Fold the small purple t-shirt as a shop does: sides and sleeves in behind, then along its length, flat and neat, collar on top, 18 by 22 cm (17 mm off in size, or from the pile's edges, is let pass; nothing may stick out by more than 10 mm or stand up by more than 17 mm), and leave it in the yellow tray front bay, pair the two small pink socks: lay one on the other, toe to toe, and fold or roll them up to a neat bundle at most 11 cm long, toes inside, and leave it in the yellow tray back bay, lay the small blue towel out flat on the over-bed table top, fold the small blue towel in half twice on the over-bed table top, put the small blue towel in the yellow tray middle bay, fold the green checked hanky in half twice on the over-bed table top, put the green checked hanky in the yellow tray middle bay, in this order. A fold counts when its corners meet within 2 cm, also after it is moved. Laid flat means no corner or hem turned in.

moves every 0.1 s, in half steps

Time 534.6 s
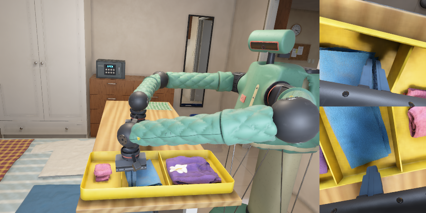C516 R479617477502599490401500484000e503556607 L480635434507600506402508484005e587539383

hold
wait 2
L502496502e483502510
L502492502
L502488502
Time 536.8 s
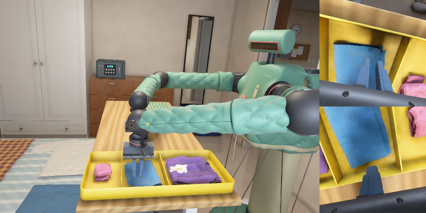C516 R479617477501599489401500484000e503556607 L484625435501600501401501484013e592533381

L487520490501500492500
L488524487501500492500
L493524491501500494500
L495520495
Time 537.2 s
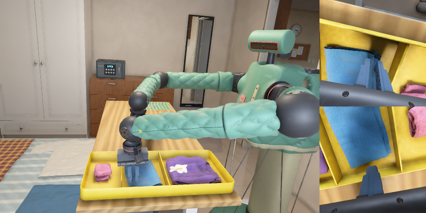C516 R479617476502599490401500484000e503556607 L481630433507600502401507485013e588536383

L500516498e479514511
L502512500500500500500e481510510
L500508502e481510510
L500506502
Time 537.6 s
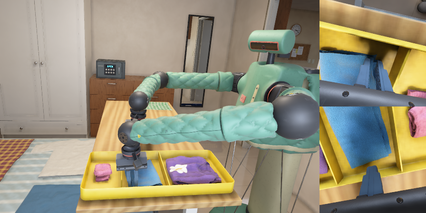C516 R479617476501599489401500484000e503556607 L481634432508600502402508485013e587536383

L502502502
L502500502
hold
L502500502
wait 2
L502498502500500500497
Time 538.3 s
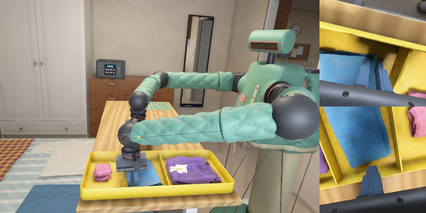C516 R479617477501599489401500484000e503556607 L481635432507600502401508485013e587537383

hold
hold
L502498502500500500497
hold
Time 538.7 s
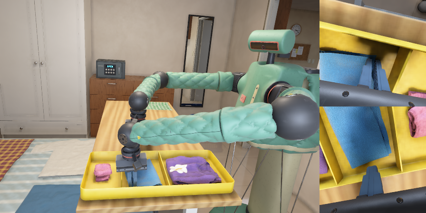C516 R479617476502599490401500484000e503556607 L481635432508600502402508485006e587537383

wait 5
L502496502
L502492502
L502488502
L502482502500500500503
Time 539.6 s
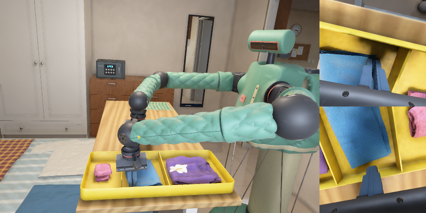C516 R479617476502599490401500484000e503556607 L481634432508600502402508485005e587537383

L502474504498500502500
L505468507497500506500
L507466511497500506500
L512466513499500504500e500488502
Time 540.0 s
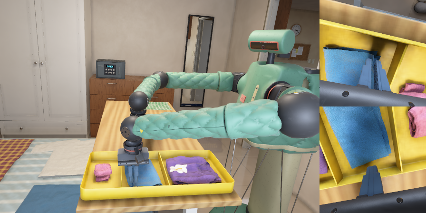C516 R479617476502599489401500484000e503556607 L481629433504600501401504484007e590535382

L514470514499500504500
L514474514499500504500
L514482512500500504500
L511486509500500504500
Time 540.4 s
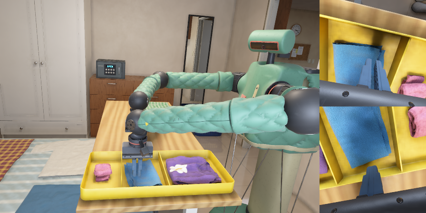C516 R479617477502599489401500484000e503556607 L484624436501600501401501484007e593532381

hold
L504496503
hold
hold
R505496505500498500536 L502496502498502500528
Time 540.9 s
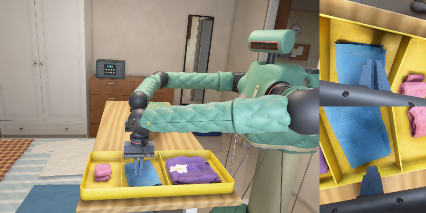C516 R479617476502599489401500484000e503556607 L485623436500600501401500485007e593532380

R507494509 L500494502498506500500
R512490517500494500500 L500492502500512500500
R517488522502490502500 L500492502500518500500
R524486531502486502500 L500490500500524502500
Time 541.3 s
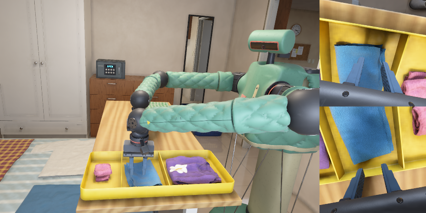C516 R481616479502600490402500480036e503555610 L484623436500600500400500493035e593532380

R527484537502482502500 L500488500500530502500
R529484539500480500500 L500488500500532500500e485504508
R529484539500482500500 L498488500500532500500e481500510
R529486539502482502500 L498488500500530500500
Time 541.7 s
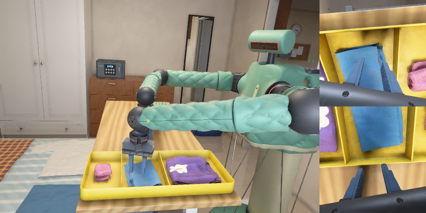C516 R487613487502600491406499466036e502554618 L484621435500600500401500517035e594532380

R529484539502482502500 L500490500500532500500
R531484536502482502500 L500490498500532500500
R529482539502482502500 L500488498500532500500
R529484539502482500500 L500486500498530500500
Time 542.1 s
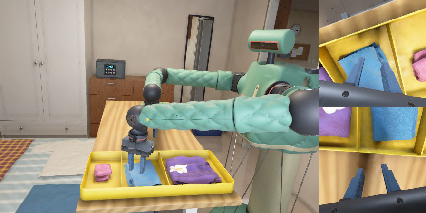C516 R493610495501600493411498454036e503551625 L483619435500600501408500540035e594532380

R529484539500480500500 L498488500498532500500
R529484539500480502500 L498488500500532500500e485502508
R529484539502482502500 L500488500500532500500e487498508
R529484539502482502500 L500488500500532500500
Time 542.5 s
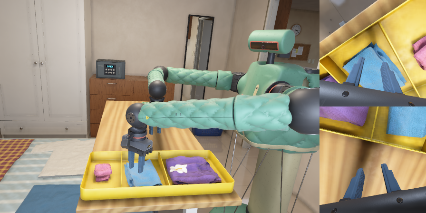C516 R499607503501600494419497441036e503550633 L483617434500600500420500561035e594532380

R531484538500482502500 L498490500500530500500
R526486533500484500500 L498490500500526500500
R519488526502488500500 L500490500500520500500
R512492519502492500500 L500492500500514500500
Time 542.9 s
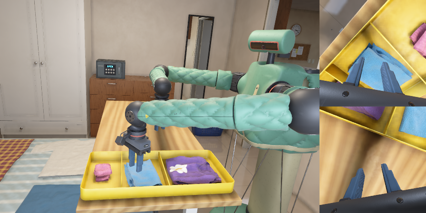C516 R504605510501600495427497432036e504548639 L482616434500600501434500575035e594532380

R509494511500496500500 L502494500500508500500
R505496505 L502496502498504500500
R502496504
hold
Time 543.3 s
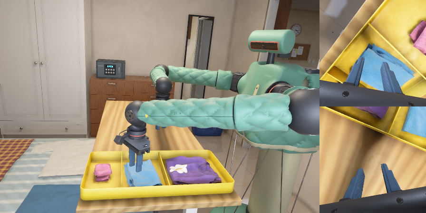C516 R505604511501600495428497431036e505548640 L482616434500600500437500578035e594532380

hold
L500502502500506500485
L500510502500514500500
L498522502500522500500
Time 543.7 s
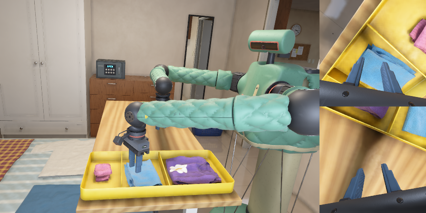C516 R505604511501600495428497431036e505548640 L482617434500600500441500581035e593533380

L499530504500528500500e475516511
L499536504500530500500e475516511
L497536504500532502500e475520511
Re499500490 L497534504500532500500
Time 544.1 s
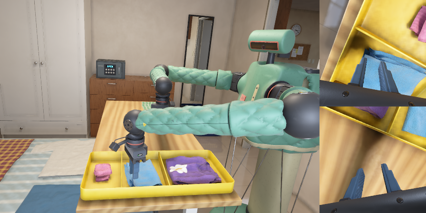C516 R505604511501600495428497431036e505548640 L481625434500600500460500592020e591535381

L496532502500528500500
L498526502500520500500
L500520502500512500500
L502514502
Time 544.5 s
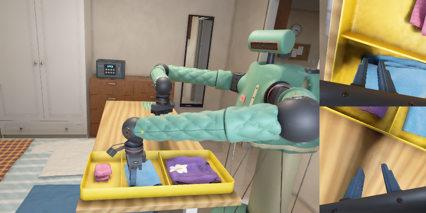C516 R505604511501600495428497431036e505547640 L480632434501600500475500597020e589538382

L502512502
L502508502
L502504502
L502502502500500502497
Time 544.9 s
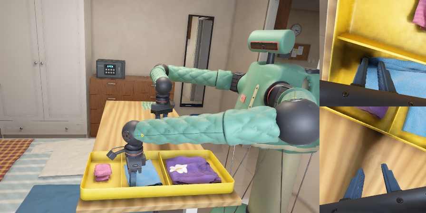C516 R505604511501600495428497431036e505547640 L480634434501600500476500597020e589540382

L502502504500500502509
hold
L500500502500500500490
hold
